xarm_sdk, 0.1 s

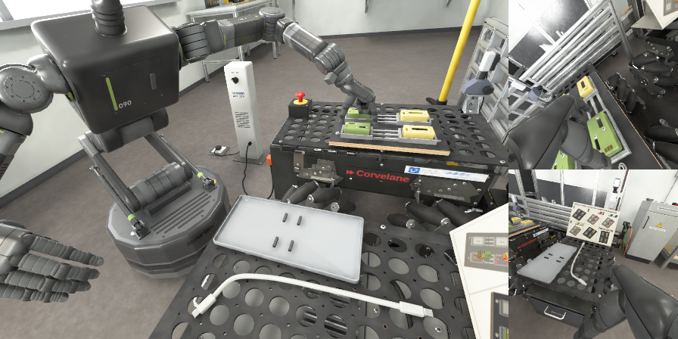R 518 -299 183, -9 45 -89, 94 32 7, 96, tips 15 -12 123, 21 106 124, 4 106 125, -13 107 122, -28 104 102. L 584 516 76, 1 1 -100, -92 -38 -1, 62, tips 15 5 124, 15 -99 125, 6 -44 74, -10 -40 66, -22 -39 59. Base. Camera 904 -235 473, -62 52 -59, 70 70 -12
right.set_servo_cartesian([517.6, -299.2, 183.1, 175.5, -27.2, 111.0])
right.set_gripper_position(850)
right.move_thumb(15.0, -12.0, 123.1)
right.move_index(21.1, 105.6, 124.2)
right.move_middle(4.0, 106.3, 125.3)
right.move_ring(-12.5, 106.7, 121.6)
right.move_little(-28.1, 104.4, 102.2)
left.set_servo_cartesian([584.2, 516.4, 75.7, -179.2, 0.1, -67.4])
left.set_gripper_position(545)
left.move_thumb(15.0, 5.1, 124.5)
left.move_index(14.6, -99.1, 125.3)
left.move_middle(6.5, -43.7, 73.9)
left.move_ring(-9.6, -40.0, 65.7)
left.move_little(-21.5, -39.3, 59.4)
base.move(0.0, 0.0, 0.0)

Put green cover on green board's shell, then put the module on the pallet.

right.set_servo_cartesian([517.4, -299.4, 183.1, 175.4, -27.3, 111.1])
left.set_servo_cartesian([574.7, 509.1, 113.1, -179.2, 0.1, -67.4])
left.set_gripper_position(550)
left.move_thumb(15.0, 5.2, 124.4)
left.move_index(14.7, -99.2, 125.4)
left.move_middle(6.5, -44.0, 73.2)
left.move_ring(-9.6, -40.0, 65.5)
left.move_little(-21.3, -39.4, 58.9)
base.move(0.1, 0.0, 0.0)
